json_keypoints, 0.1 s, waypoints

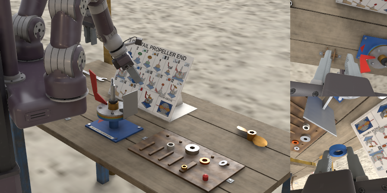R 440 62 247, 48 -16 -86, 32 95 1, 34. L 401 414 307, 0 0 -100, 26 -96 0, 30. Base. Camera -368 -1420 945, 45 79 -42, 87 -50 0
{"right": {"points": [382.1, 80.8, 350.5, 431.5, 36.6, 246.9, 449.0, 87.4, 247.5]}, "left": {"points": [401.1, 414.1, 427.0, 407.8, 389.9, 307.0, 394.6, 438.4, 307.0]}, "base": [0.0, 0.0, 0.000]}

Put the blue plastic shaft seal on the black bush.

{"right": {"points": [337.7, 145.0, 364.2, 388.6, 106.8, 260.1, 401.9, 148.6, 260.5]}, "left": {"points": [400.2, 413.4, 427.2, 407.7, 389.6, 307.1, 394.6, 438.1, 307.2]}, "base": [-0.1, -0.6, 0.001]}
